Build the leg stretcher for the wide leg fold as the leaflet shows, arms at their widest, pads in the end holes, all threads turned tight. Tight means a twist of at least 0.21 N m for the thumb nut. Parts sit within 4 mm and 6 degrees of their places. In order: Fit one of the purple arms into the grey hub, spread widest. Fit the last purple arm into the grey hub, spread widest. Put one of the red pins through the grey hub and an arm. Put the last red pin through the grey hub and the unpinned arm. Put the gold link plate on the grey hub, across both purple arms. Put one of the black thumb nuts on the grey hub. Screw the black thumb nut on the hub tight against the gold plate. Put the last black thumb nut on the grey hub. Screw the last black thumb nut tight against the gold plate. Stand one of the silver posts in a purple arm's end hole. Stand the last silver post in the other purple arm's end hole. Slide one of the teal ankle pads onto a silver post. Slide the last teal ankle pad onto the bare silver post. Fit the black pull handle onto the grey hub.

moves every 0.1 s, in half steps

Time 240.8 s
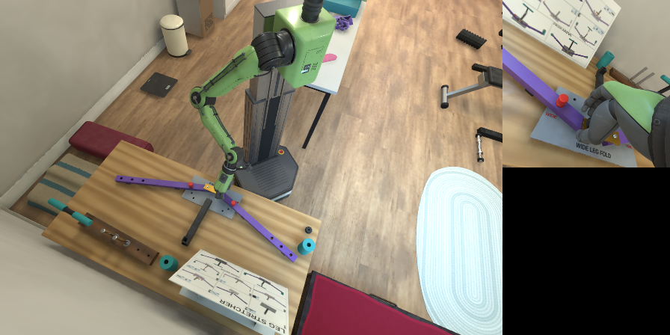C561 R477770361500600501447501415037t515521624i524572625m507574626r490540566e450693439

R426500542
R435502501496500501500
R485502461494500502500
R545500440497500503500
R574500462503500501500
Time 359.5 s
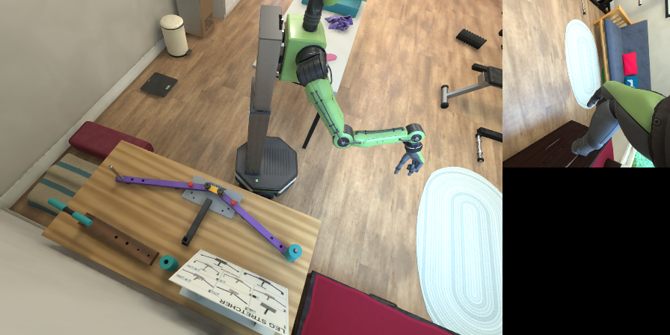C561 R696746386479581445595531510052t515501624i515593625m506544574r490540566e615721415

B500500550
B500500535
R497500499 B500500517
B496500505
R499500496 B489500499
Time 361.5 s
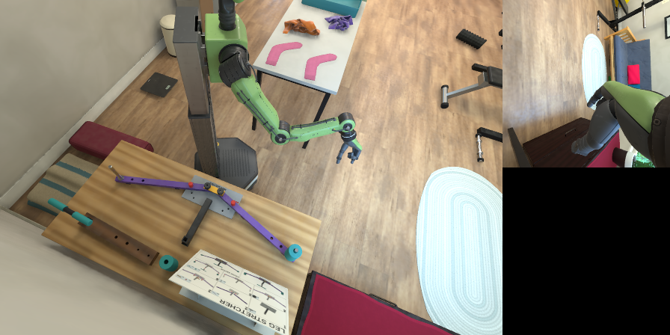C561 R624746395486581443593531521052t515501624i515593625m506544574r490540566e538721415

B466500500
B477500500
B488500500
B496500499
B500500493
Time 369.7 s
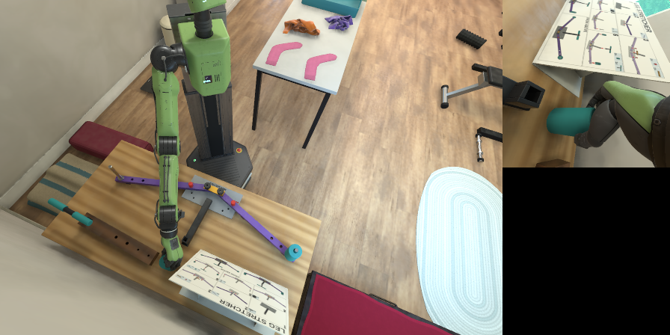C561 R424766279453578459565500424032t515514624i515577625m506544572r490540563e419715387

R500474500500502500500t501525496i502476495m500500497r500500497
R497458505m500500497
R495452516500504500500i503477495m500500497r500500497
R488450538t502525495m500500497r500501497
R482450559500506500500
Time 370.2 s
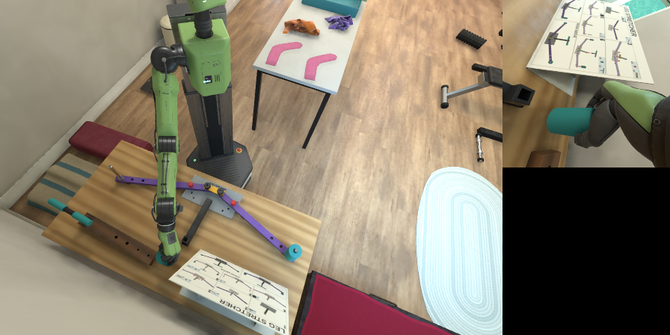C561 R422755285452578461563500423032t515514624i515577625m506544567r490541559e416719391

R474452579500508500500m500500497r500501498
R468452593500510500500
R466454605500510500500m500500497r500501498
R464454611503512501500
R464458607503512501500
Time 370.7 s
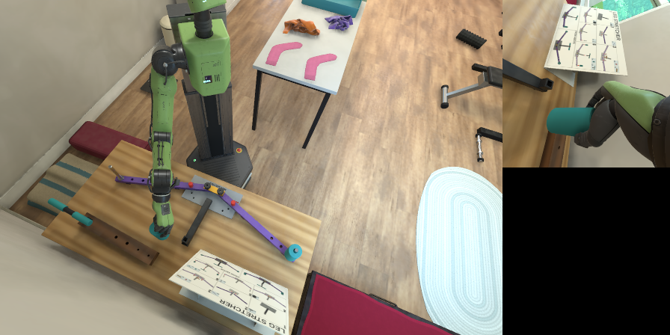C561 R415744308449579464557500418032t515514624i515577625m506544564r490542556e403731408

R469462595502512499500
R475470576500510500500
R481478555500508500500
R488488534
R494494515
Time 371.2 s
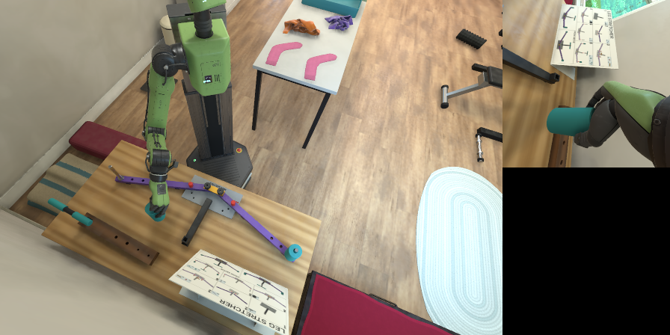C561 R409737326447579468551499414032t515514624i515577625m506544563r490542556e393734417

R499500503502502499500
hold
hold
B500500496
B500500485
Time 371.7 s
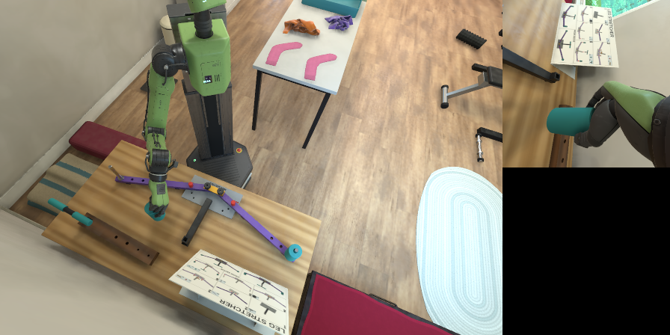C561 R408737326447579469550500413032t515514624i515577625m506544563r490542556e393734417

B500500469
R497500503 B500500453
B500500440
R497498503500500500500 B500500431
R498498501 B500500427
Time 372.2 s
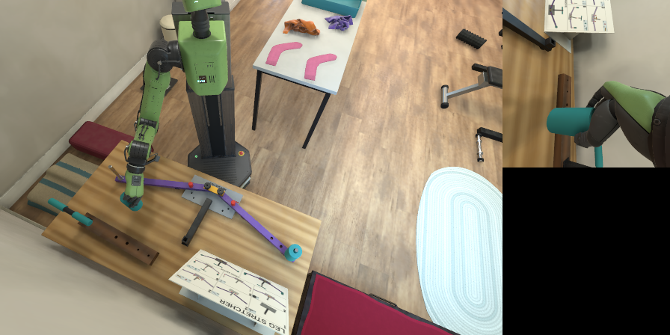C561 R378737338442579480532500405032t515514624i515577625m506544563r490542556e382734429

B500500426
B500500430
B500500437
B500500448
R502500499 B500500462
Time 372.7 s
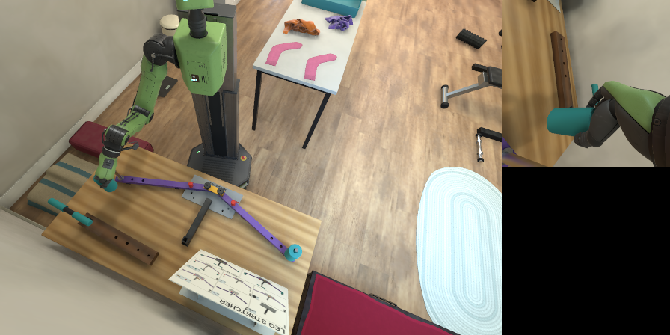C561 R348737359439579494510500400032t515514624i515577625m506544563r490542556e371734447

B500500479
R501498497
R503498497
hold
hold
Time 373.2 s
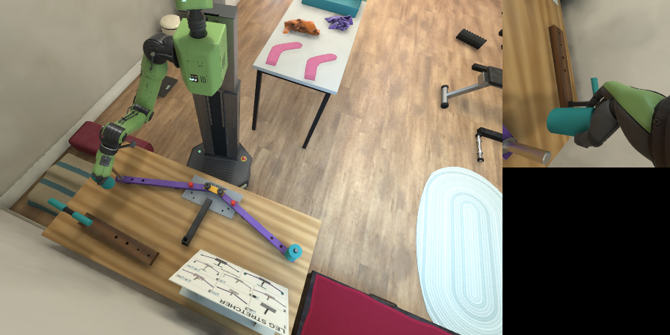C561 R346737361439579495508500400032t515514624i515577625m506544563r490542556e370734450

hold
R501476508498502501500
R502450518497504503500
R503428539497510503500
R503426558499514503500
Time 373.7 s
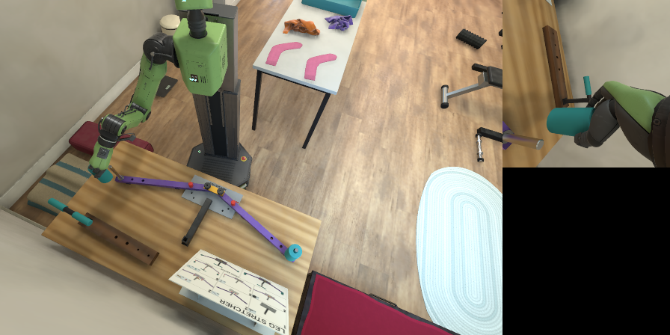C561 R346727366437578497503498400032t515514624i515577625m506544563r490542556e368732449

R506446568502516499500
R505474564505516496500
R504502543
R500520519
R499518504
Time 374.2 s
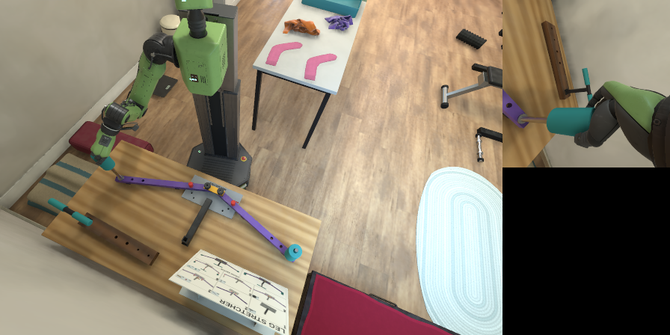C561 R347724378439579503495500400032t515514624i515577625m506544563r490542556e363731454

R498508501
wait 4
R502500499
hold
hold
Rt503524495m500501499r499501500
R500500500
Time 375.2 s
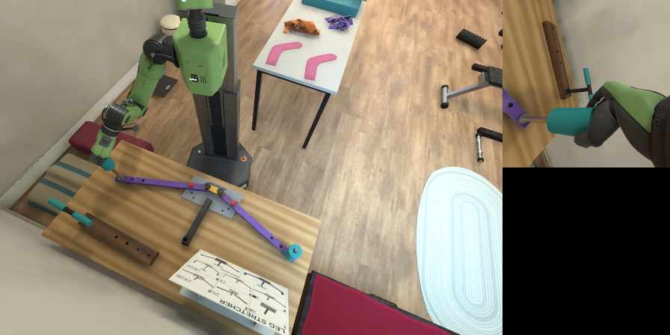C561 R347725377439579503495500400032t516514624i515577625m506545563r490543556e363731454

R499504503
R499508503
R501510502
R500510500
R500516500500498500500
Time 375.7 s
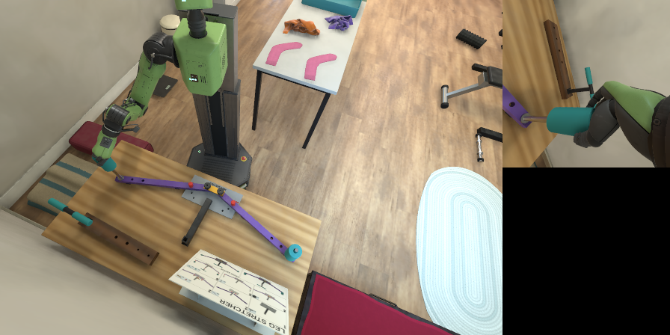C561 R347727378439579503495500400032t516514624i515577625m506545562r489543556e363731456

R500520500
R501516502500498500500
hold
hold
hold
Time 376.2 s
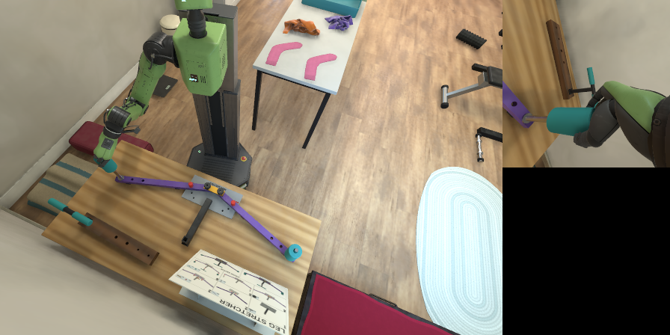C561 R346730378439579502496500400032t516514624i515577625m506545562r489543556e363732459

hold
R502520499500498500500
R500540500500494500500
R501552502500492500500
R501554502500492500500
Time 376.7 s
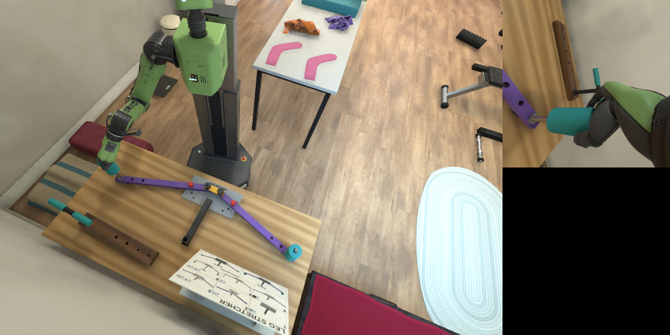C561 R346738378439579500500500400032t516514624i515577625m506545562r489543556e364733464

R503556501500490500500
R503556501500490500500
R501556502500490500500
R501554502500490500500
R503548501500492500500t500524495
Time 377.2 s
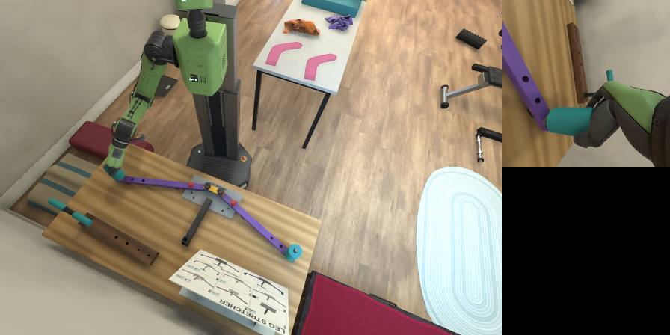C561 R346752378439579495509500400032t516514624i515577625m506545562r489543556e366735473

R502540499500494500500
R502524499500496500500
R502510499
hold
hold
R500500500
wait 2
Rt501512499i501488499
Rt499500500i500499500
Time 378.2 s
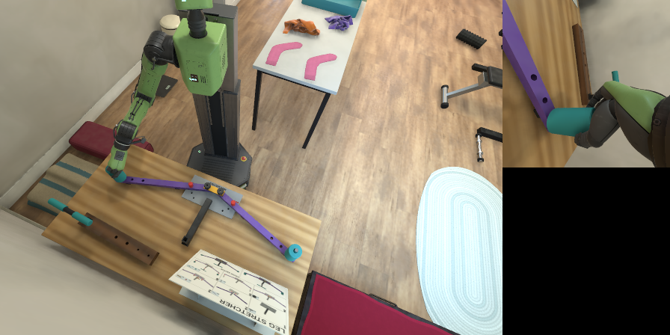C561 R347756378439579493511500401033t515514624i515578626m506545562r489543556e367735475

Rt500498500i500501500
Rt500497500i500502500
Rt500497500i500503500
Rt500493500i500508500m500499503r500499502
Rt500493500i500509500m500499506r501498506
Rt501495500r501497507
